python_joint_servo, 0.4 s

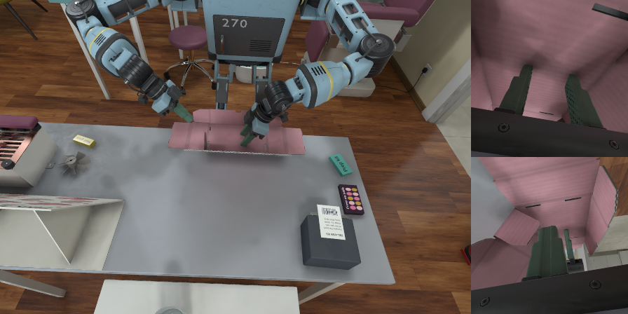R joints 91 61 -77 110 104 -55 -52, 471 -189 111, 7 64 -77, -100 2 -7, 0. L joints 104 25 -99 96 86 -53 -19, 484 1 38, 1 -43 -90, 100 3 0, 40. Torso joints 417. Base. Camera 1061 -42 693, -60 2 -80, -3 100 4
right.servo_j([1.593, 1.073, -1.352, 1.925, 1.811, -0.953, -0.911])
right.gripper.move(0.000)
left.servo_j([1.811, 0.434, -1.735, 1.668, 1.500, -0.922, -0.333])
left.gripper.move(0.040)
torso.move(0.417)
base.move(0.000, 0.000, 0.000)

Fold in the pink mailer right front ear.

right.servo_j([1.483, 1.288, -1.343, 2.103, 1.867, -0.923, -0.968])
left.servo_j([1.794, 0.425, -1.744, 1.647, 1.494, -0.912, -0.344])
